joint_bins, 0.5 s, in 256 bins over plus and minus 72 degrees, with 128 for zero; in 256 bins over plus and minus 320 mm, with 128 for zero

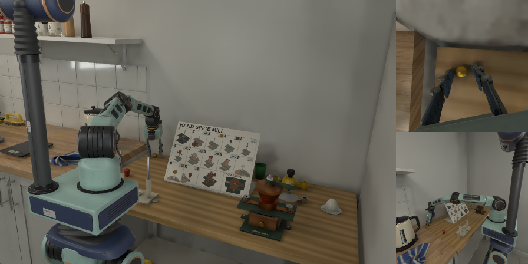R joints -30 80 -40 41 49 52 -19, 768 237 27, 30 11 -95, 33 -94 0, 48. Torso joints 440. Base. Camera -758 -688 706, 88 38 -29, 41 -91 3

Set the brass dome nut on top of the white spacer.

128 128 128 128 128 128 128 3 128 128 128 128
